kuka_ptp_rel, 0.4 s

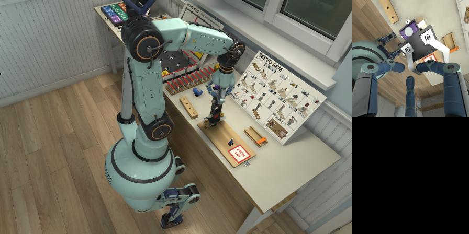R joints -1 -21 123 -1 69 58, 259 -1 1010, -5 -2 -100, 55 -84 -1, 28, tips 0 -22 133, 19 11 133, -19 11 133. Torso joints 146. Base. Camera -239 -599 1734, 29 59 -75, 91 -42 2

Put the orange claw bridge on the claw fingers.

PTP_REL {A1 -0.02, A2 -1.33, A3 -4.37, A4 0.04, A5 5.71, A6 -0.11}
GRIP(28.3)
